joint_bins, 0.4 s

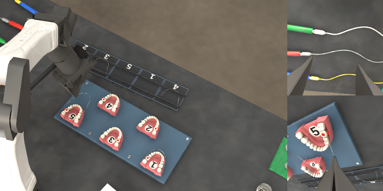R joints 28 15 102 57 109 35, 361 -174 57, 25 -24 -94, 16 97 -20, 0. L joints 1 26 74 81 89 1, 399 293 113, -2 -1 -100, -1 100 -1, 75. Camera 19 -637 931, 44 31 -84, 62 -79 4

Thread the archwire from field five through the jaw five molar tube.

127 126 140 118 123 127 0 128 128 128 128 128 128 255
